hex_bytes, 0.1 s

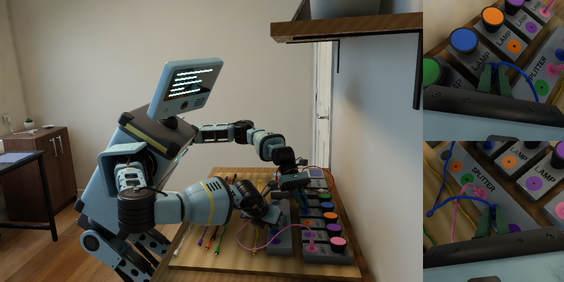R 170 558 1029, 44 74 51, 76 -1 -65, 11. L 307 564 1181, 24 71 -66, -94 0 -34, 11. Base. Camera 631, -1 25 97, 100 6 0

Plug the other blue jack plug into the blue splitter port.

7EC7FA811800800800FFF800800800800800800FFF800800800
